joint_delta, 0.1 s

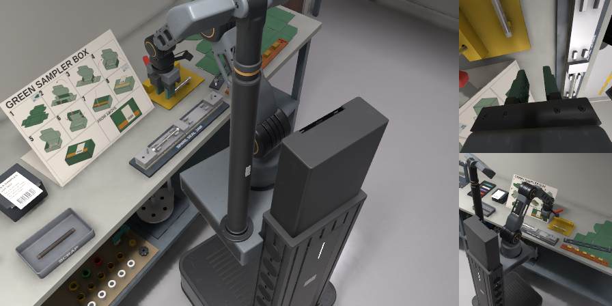R joints -8 26 112 0 43 -99, 475 61 107, -1 0 -100, -96 -29 1, 28. Torso joints 490. Base. Camera -544 569 1168, 50 -38 -77, -59 -81 2

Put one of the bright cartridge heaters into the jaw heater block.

R559544433492521441500 B500500500
